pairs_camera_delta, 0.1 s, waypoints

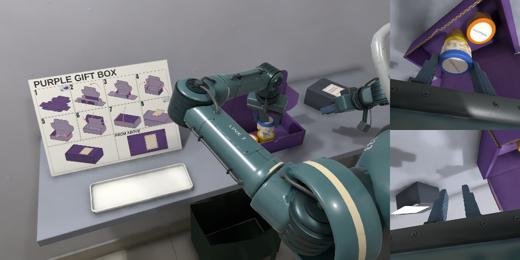R 447 -66 1069, -35 19 92, -92 14 -38, 26. L 231 -31 1031, 17 53 83, -89 -28 36, 56. Base. Camera 1569, -1 -78 -62

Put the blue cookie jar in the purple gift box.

R: position x=+0 y=+0 z=+0 rotation rx=-0.4 ry=-0.1 rz=+0.2 | L: position x=+59 y=-2 z=+38 rotation rx=+0.3 ry=+4.6 rz=+3.3 grip=-2 | base forward=+0 left=+0 turn_left=+0.0
